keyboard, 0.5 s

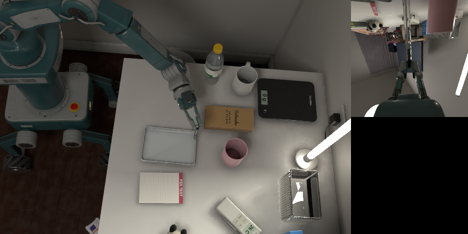R 101 1082 439, 38 19 -90, 92 -2 39, 9. Base. Camera 1239, 3 92 39, 100 -3 0

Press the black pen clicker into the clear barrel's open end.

> d2 f7 w3 k1 q1 j1 x9
